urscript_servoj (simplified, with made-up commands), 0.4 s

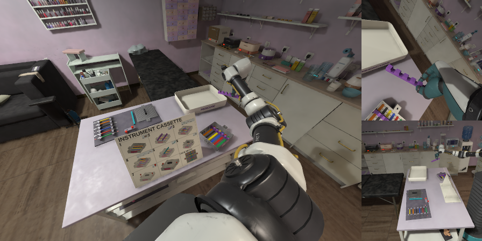R joints 24 67 64 33 -84 54, 353 -771 266, -2 9 -100, 18 -98 -9, 1, tips 16 35 124, 16 57 126, 7 45 62, -10 43 56, -22 42 50. Torso joints 447. Base. Head -40 45. Camera 53 -60 712, 54 -45 -71, -64 -77 0
servoj([0.4250, 1.1761, 1.1168, 0.5816, -1.4596, 0.9338])
rq_move(252)
set_thumb([0.016, 0.035, 0.124])
set_index([0.016, 0.057, 0.126])
set_middle([0.007, 0.045, 0.062])
set_ring([-0.010, 0.043, 0.056])
set_little([-0.022, 0.042, 0.050])
set_torso([0.447])
set_base([0.000, 0.000, 0.0000])
set_head([-0.6995, 0.7869])

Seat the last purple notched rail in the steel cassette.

servoj([0.4158, 1.1940, 1.1073, 0.8441, -1.2926, 0.4199])
rq_move(254)
set_thumb([0.017, 0.045, 0.121])
set_index([0.018, 0.047, 0.122])
set_base([0.000, 0.000, -0.0003])
